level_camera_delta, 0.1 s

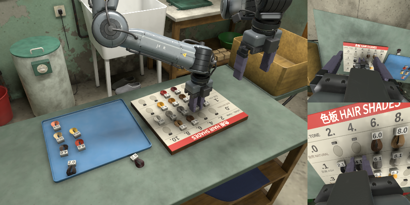R 172 622 754, 0 100 0, -86 0 -51, 23. L 293 379 629, 0 100 0, -90 0 -45, 94. Base. Camera 1461, 1 62 78, 100 -1 0

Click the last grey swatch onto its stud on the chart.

R501499500500500501512 L501500500 B500500500
